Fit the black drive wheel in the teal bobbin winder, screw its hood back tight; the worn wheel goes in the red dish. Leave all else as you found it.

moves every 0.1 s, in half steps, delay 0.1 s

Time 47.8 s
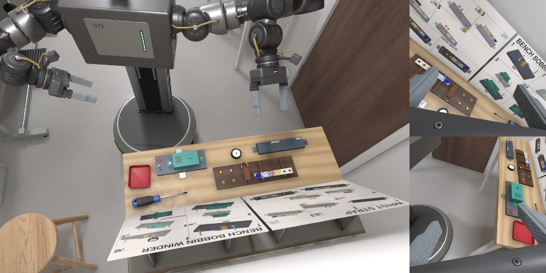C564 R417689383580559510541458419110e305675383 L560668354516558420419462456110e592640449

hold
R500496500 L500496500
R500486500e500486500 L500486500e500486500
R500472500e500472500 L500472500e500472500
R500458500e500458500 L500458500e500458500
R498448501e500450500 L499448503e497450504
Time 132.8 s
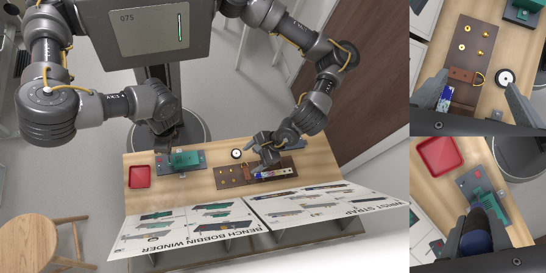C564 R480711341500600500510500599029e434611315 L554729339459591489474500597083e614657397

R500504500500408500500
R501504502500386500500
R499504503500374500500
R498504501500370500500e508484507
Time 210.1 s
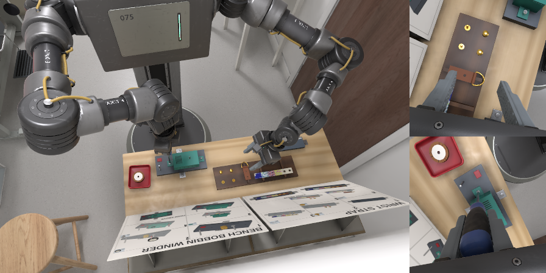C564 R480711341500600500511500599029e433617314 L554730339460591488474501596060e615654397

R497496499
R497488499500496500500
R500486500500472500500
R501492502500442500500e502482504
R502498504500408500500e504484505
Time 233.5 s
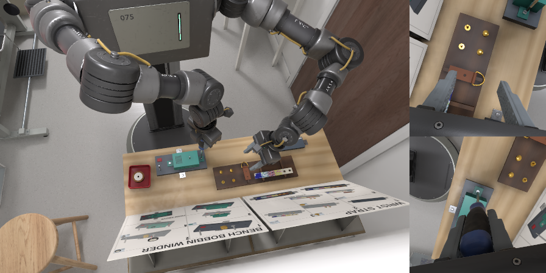C564 R510709347500600500588500452029e461606331 L554730339460591489474500596060e615654397

R500500500500416500500e498508496
R500508500500450500500
R500516500500484500500
R499514498500524500500
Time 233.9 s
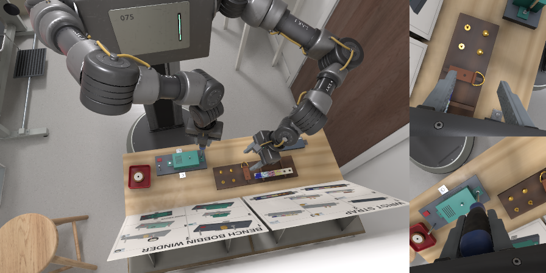C564 R510710347500600500599500490029e461608330 L554730339460591488474500596060e615654397

R498506501500558500500
R498504501500592500500
R498504501502614499500
R498504501502626499500
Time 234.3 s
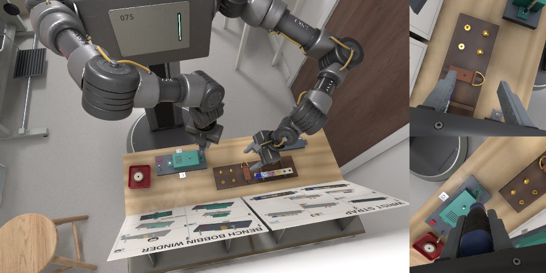C564 R510711347500600499586500449029e460612328 L554730339460591488474501596060e615654397

R499504503502630499500
R499504503500630500500e496528491
R499504503500628500500
R501504502502628499500
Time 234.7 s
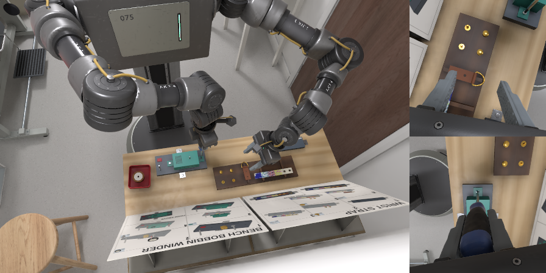C564 R510711347500600499519499402029e458617327 L554730339460591488474500596060e615654397

R501504502502630499500e498514496
R500504500502630499500e499506498
R501504502500628500500e500496500
R501504502500628500500e499506498
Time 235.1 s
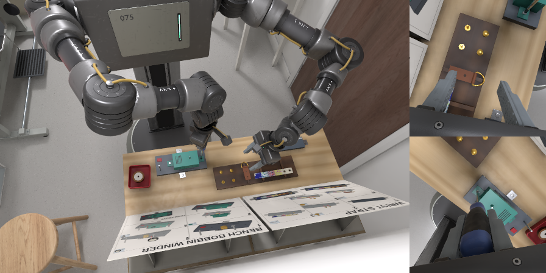C564 R510711347500600500438500422029e458619326 L554730339460591488474501596060e615654397

R501504502500628500500e500500500
R501504502500632500500e499506498
R501504502502630499500e500500500
R500504500502630499500e500502500
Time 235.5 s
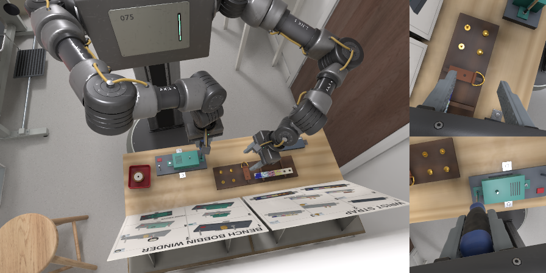C564 R510711347500600500400500496029e458619326 L554730339460591488474500596060e615654397

R500504500500628500500e499506498
R500504500500628500500e500502500
R500504500500628500500e500500500
R500504500500630500500e500498500
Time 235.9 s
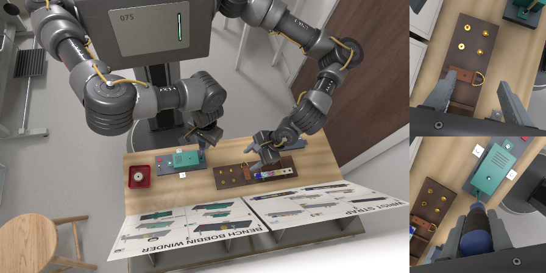C564 R511711347500600500431500572029e458619326 L554730339460591488474501596060e615654397

R500504500500628500500
R500504500502612499500e500502500
R500504500502588499500e501496502
R500504500502552499500
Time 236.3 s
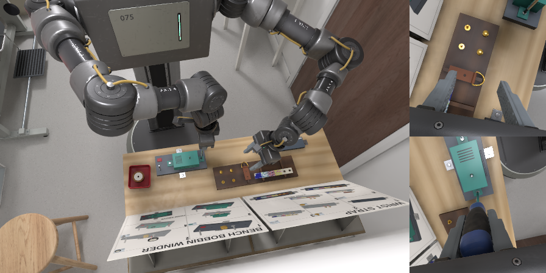C564 R511711347500600500502500600029e458619326 L554730339460591488474500596060e615654397

hold
R500504500500506500500
hold
hold
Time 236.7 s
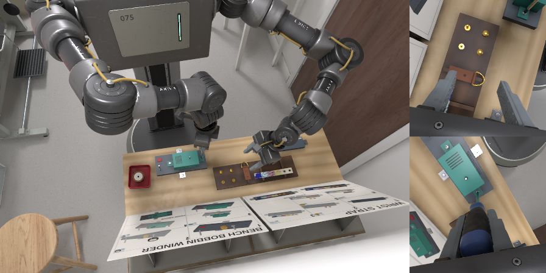C564 R511711347500600500518500598029e458619326 L554730339460591488474501596060e615654397

R500496500
R498488501500496500500
R500486500500472500500
R501492502500442500500
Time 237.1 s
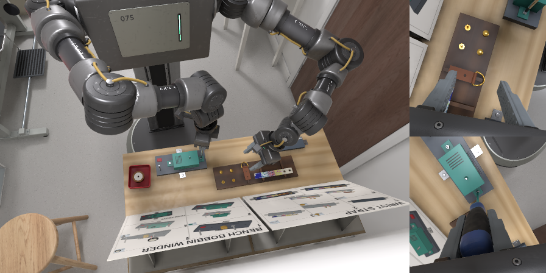C564 R511710347500600500512500599029e458617326 L554730339459591489474500596060e615654397

R499498503500410500500e503474507
R499500503500388500500
R500498500500376500500
R499500503500372500500e507466514
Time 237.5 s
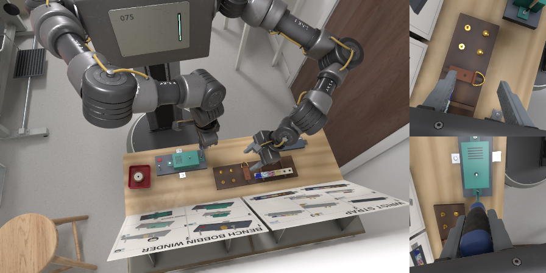C564 R511710347500600500446500584029e459612328 L554730339459591489474500596060e615654397

R498498501500372500500
R498500501500372500500
R498498501500372500500e504484509
R498500501500372500500
